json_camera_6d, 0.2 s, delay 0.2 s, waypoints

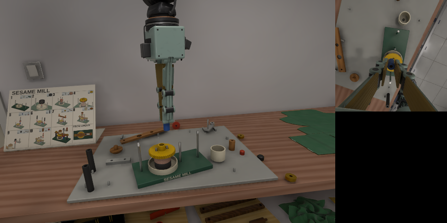R -5 8 557, 4 95 30, 33 27 -90, 19. Base. Camera 372, -6 -95 -30
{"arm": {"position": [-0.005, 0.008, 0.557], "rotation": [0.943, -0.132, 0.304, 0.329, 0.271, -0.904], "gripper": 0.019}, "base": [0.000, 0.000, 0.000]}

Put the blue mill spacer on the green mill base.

{"arm": {"position": [0.045, 0.026, 0.569], "rotation": [0.946, -0.143, 0.291, 0.320, 0.268, -0.909], "gripper": 0.016}, "base": [0.000, -0.001, 0.000]}
